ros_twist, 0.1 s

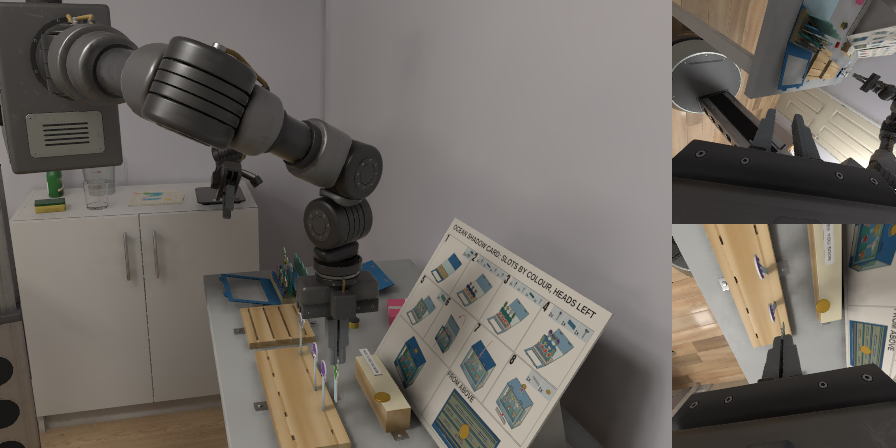R 340 -582 135, 0 0 -100, 97 -24 0, 2. L 443 190 140, -30 -77 -56, 4 -60 80, 24. Base. Camera -68 -1323 602, 46 84 -30, 88 -48 1

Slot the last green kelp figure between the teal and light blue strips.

right_twist: {linear: {x: 0.099, y: 0.206, z: 0.023}, angular: {x: 0.00, y: 0.00, z: 0.00}}
right_gripper: {position: 0.000}
left_twist: {linear: {x: 0.000, y: 0.000, z: 0.000}, angular: {x: 0.00, y: 0.00, z: 0.00}}
left_gripper: {position: 0.024}
cmd_vel: {linear: {x: 0.000, y: 0.000}, angular: {z: 0.00}}
